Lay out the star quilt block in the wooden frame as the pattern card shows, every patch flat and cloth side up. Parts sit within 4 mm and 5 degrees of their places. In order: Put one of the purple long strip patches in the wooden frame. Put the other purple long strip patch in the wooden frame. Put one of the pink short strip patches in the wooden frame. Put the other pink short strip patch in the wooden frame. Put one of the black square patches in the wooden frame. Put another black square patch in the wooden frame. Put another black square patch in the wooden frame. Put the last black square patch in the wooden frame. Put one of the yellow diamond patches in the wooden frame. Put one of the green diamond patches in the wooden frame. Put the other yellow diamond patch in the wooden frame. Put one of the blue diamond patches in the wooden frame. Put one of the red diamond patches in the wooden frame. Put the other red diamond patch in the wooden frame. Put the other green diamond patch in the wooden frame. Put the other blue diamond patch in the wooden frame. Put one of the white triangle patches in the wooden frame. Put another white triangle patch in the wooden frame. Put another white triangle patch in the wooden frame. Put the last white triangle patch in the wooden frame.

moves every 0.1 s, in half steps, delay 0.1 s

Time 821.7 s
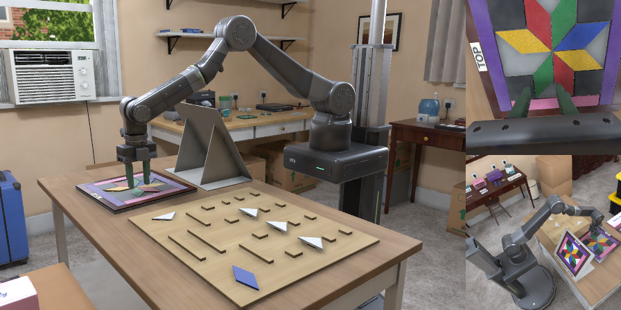C514 R432596532500600500575500567044e505484551

R554474418500496500500
R558482414500496500500
R561488413500496500500
R561492413500496500500
R558492414
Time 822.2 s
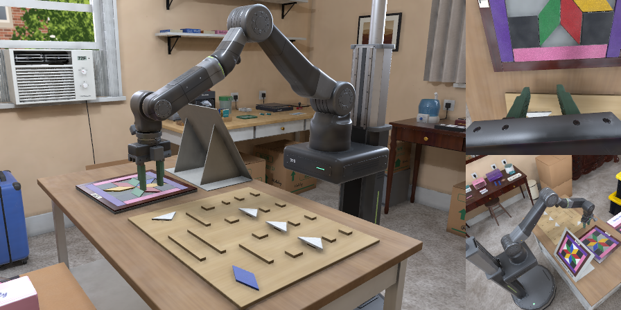C514 R447592509500600500572500569045e516480539

R560494415500496500500
R560496415
R560498415498496499500
R558498414498496499500
R558498414500496500500
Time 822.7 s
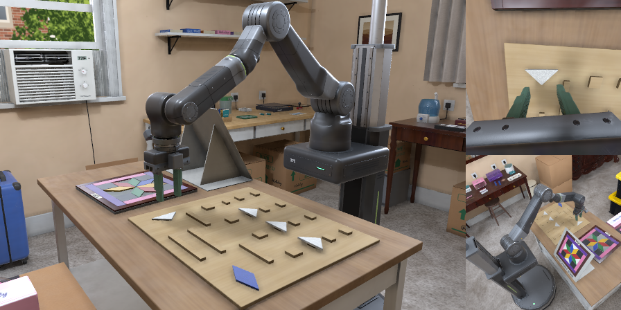C514 R462591485500600500570500572045e526480527

R560500415500496500500
R560502415
R557502415498496499500
R557502415
R558502414499496502500
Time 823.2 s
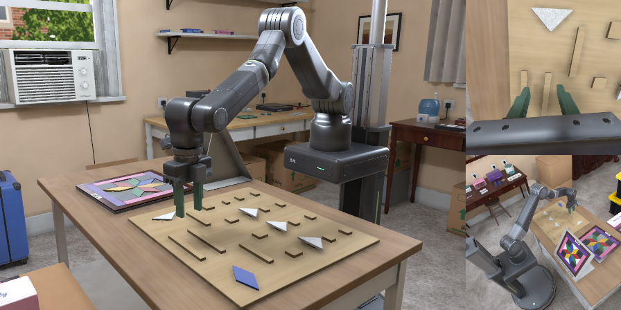C514 R478592461500600500567500574045e535485516

R560504415499496502500
R558504416500496500500
R557506418500496500500
R557508415498496499500
R557512415498496499500
